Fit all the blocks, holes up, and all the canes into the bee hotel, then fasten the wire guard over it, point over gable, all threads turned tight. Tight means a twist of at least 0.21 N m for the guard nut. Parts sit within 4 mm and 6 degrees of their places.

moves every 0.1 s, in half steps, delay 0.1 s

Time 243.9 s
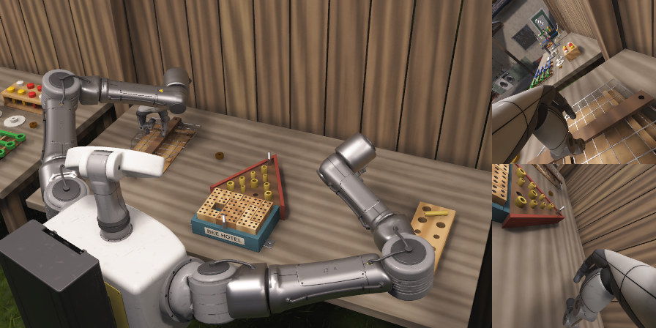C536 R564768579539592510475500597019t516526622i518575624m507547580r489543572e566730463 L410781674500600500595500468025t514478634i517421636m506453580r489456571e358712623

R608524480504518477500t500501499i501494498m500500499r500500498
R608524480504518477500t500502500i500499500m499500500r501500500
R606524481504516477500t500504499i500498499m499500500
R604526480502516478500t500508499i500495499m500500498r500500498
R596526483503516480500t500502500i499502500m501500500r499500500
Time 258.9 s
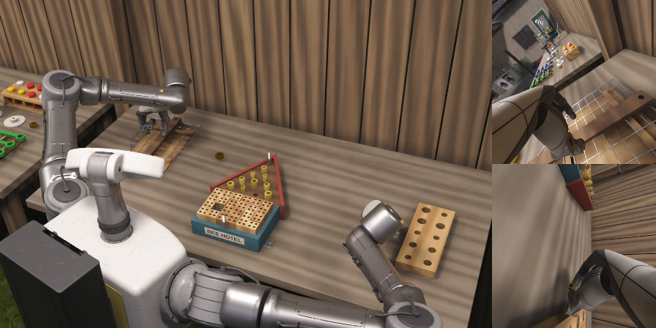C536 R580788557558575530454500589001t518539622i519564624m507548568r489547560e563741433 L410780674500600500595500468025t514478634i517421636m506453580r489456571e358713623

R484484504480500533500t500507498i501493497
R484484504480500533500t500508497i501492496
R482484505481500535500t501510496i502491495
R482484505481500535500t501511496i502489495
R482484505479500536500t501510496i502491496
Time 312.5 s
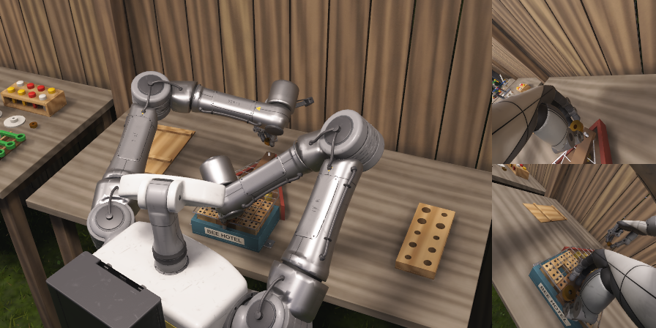C536 R470769560500600499511500599046t514520634i526582636m507582635r489543571e541678503 L503762630500600500547500412017t516466634i524432635m506433634r489453560e426703597

R536440504i500504500 Lt498465485i497521492
R567454509 Lt498465485
R592470512t500499500e564502448 Lt498465484
R607482513e569510444 Lt498465484i496521491
R608486508 Lt498465484
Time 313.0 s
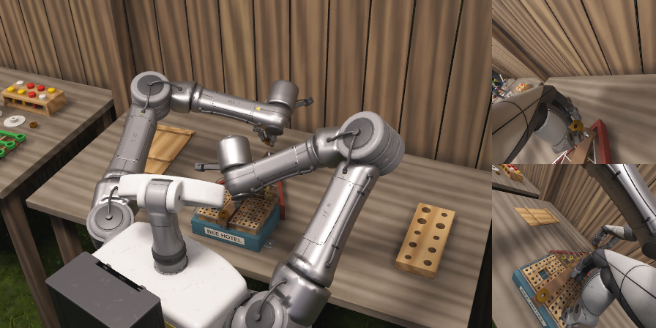C536 R483757563500600500511500599060t512513634i526589636m507589635r489543571e550674491 L503762629500600500547500412017t516466634i527433635m506433634r489453560e426703597

R607486504 Lt498465484i495521491m500515493
R608484502 Lt498465484
R608484497e554516439 Lt498465484
R609484495e547514437 Lt498465484i497520491
R608486491e543516439 Lt498464484i497520492
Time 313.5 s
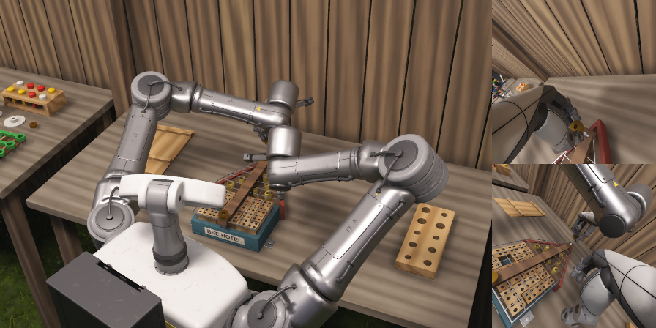C536 R511754565500600500511500599060t512513634i526589636m507589635r489543571e567678475 L503762629500600500547500412017t516466634i525432635m506433634r489453560e426703597

R606486487e539518440 Lt498465484
R606484486e537518439 Lt498465484
R604484482e531518441 Lt498465484
R605486479e529518442 Lt497465484
R602490476e526520445 Lt497465484
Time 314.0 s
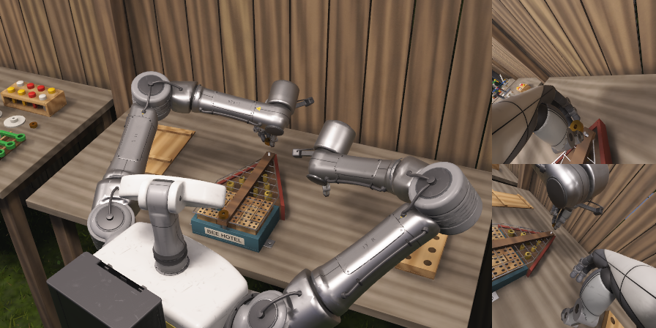C536 R539750562500600500511500599060t512513634i526589636m507589635r489543571e577682458 L503762629500600500547500412017t516466634i524432635m506433634r489453560e426703597

R595502475e525522452 Lt497465484
R583518475e523526464 Lt497465484
R553526482e516522481 Lt497465484
R524528491 Lt497465484i498520492
Lt497465484
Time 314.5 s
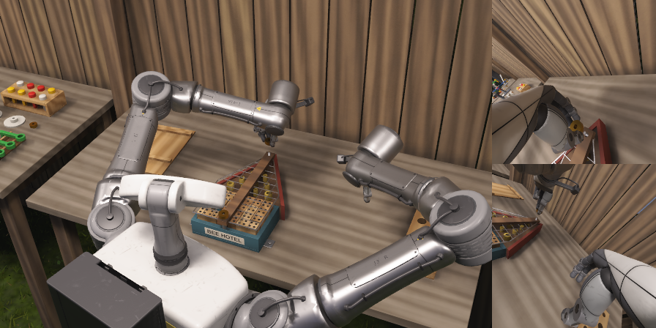C536 R562753556500600500511500599060t512513634i526589636m507589635r489543571e583687446 L503762629500600500547500412017t516466634i524432635m506433634r489453560e426703597

R497504499 Lt497465484
Lt497465484
Lt497465484
Lt496465484
Lt496465484
R497498499 L497498499t496465484
R496498500 L496498500t496465485
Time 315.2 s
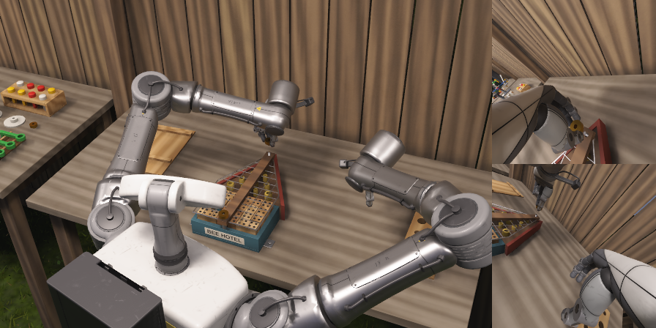C536 R563755556500600500511500599060t512513634i526589636m507589635r489543571e584688446 L503762629500600500547500412017t516466634i525432635m506433634r489453560e426703597

Lt496465485
Lt496465484
Lt496465484
Lt496465484
L499510496t496466485m500514494
L499528496t495467486
L499536496t495467486
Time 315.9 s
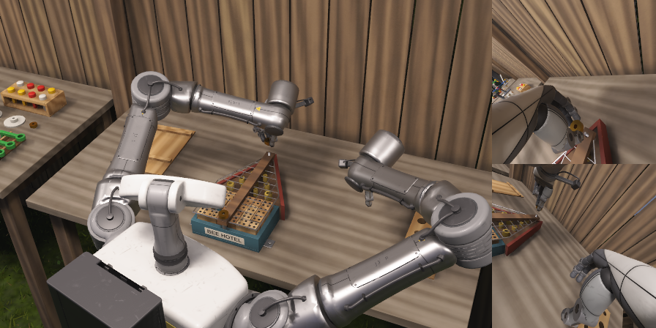C536 R563755556500600500511500599060t512513634i526589636m507589635r489543571e583688446 L503764629500600500547500412017t516466634i525432635m506433634r489453560e426704598

L499528498t495468486i497519493
L499518498t495468486m500513494
L497512499499502498500t495468486
L497508497t495468486
Lt495468487
